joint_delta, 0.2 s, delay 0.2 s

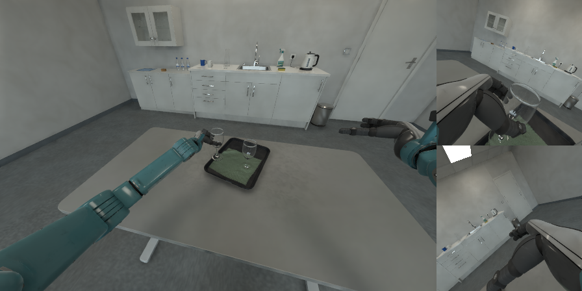R joints 43 37 -7 121 23 -68 105, 628 -281 355, 74 62 -27, 64 -77 0, 96, tips 15 -12 123, 21 106 124, 4 106 125. L joints 56 24 -40 76 10 -39 108, 756 169 159, 60 -65 -46, -74 -68 0, 56, tips 15 -7 124, 21 -78 125, 4 -77 125. Torso joints 237. Camera 183 20 556, 79 18 -59, 22 -97 0

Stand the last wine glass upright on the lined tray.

R500500500501501500500500t500500500 L598434400278685668353486t501484499i500510499m500505499
